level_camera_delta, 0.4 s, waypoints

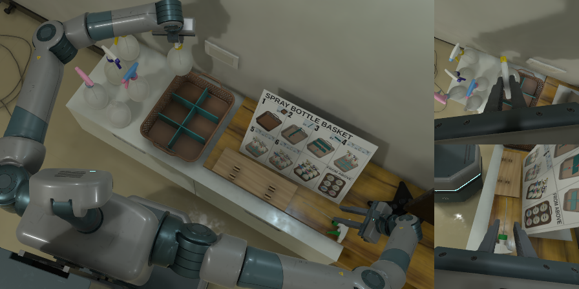R 433 1575 325, -54 77 33, 52 0 86, 34. L -121 1318 854, 0 95 31, 100 0 -2, 16. Base. Camera 1687, 1 94 34, 100 -1 0

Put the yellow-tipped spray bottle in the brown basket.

R527545482501500501503 L514524496500459499485 B500500500
